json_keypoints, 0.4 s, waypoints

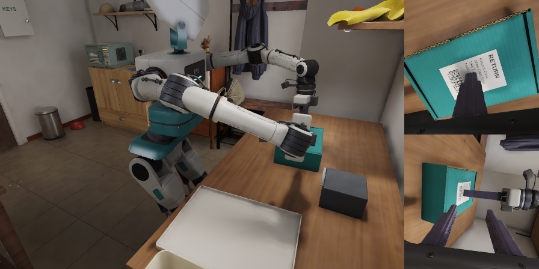R 594 -155 168, 5 94 -34, 2 34 94, 58. L 602 20 87, 9 -9 -99, 26 96 -6, 0. Base. Camera 582 -932 519, -37 82 -44, 92 40 -2
{"right": {"points": [588.0, -268.0, 209.3, 593.0, -168.7, 131.8, 594.5, -142.2, 204.6]}, "left": {"points": [591.5, 31.2, 206.3, 604.3, 30.1, 86.5, 599.2, 10.8, 87.8]}, "base": [0.0, 0.0, 0.000]}

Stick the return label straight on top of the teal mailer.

{"right": {"points": [588.9, -267.7, 208.0, 593.6, -170.1, 125.0, 595.4, -139.7, 209.6]}, "left": {"points": [589.9, -0.5, 218.8, 602.5, -1.6, 99.1, 597.4, -20.8, 100.4]}, "base": [0.0, -0.1, 0.000]}
